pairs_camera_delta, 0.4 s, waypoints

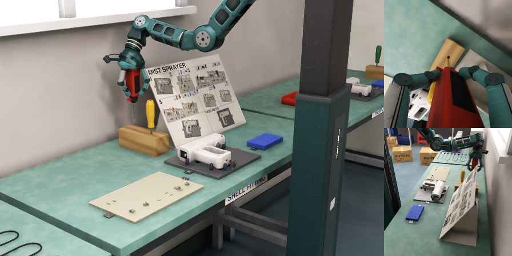R -218 -132 1927, 1 95 32, 62 -26 74, 38, tips 0 -22 150, 26 15 152, -25 15 152. Base. Camera 674, 0 -95 -30

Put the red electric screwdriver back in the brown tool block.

position x=+1 y=+25 z=+10 grip=-15 thumb thumb_x=+0 thumb_y=+24 thumb_z=-13 index index_x=-37 index_y=-21 index_z=-23 middle middle_x=+37 middle_y=-21 middle_z=-24 | base forward=+0 left=+0 turn_left=+0.0
